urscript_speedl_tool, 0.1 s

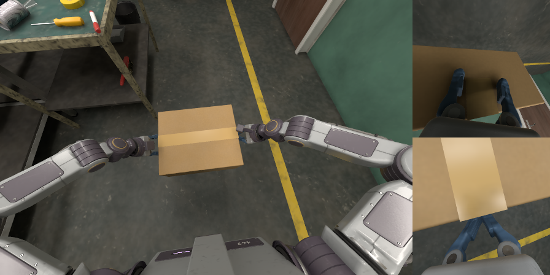R 139 553 223, -51 83 24, -11 -34 93, 0. L -203 553 181, 44 83 35, -12 -34 93, 58. Base. Camera 1060, 0 93 36, 100 0 0

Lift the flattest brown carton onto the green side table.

speedl(in_tool([0.047, 0.036, -0.082, 0.00, 0.00, 0.00]), a=5) # right
rq_move(255) # right
speedl(in_tool([-0.048, 0.036, -0.083, 0.00, 0.00, 0.00]), a=5) # left
rq_move(49) # left
set_base([0.000, 0.000, 0.00])
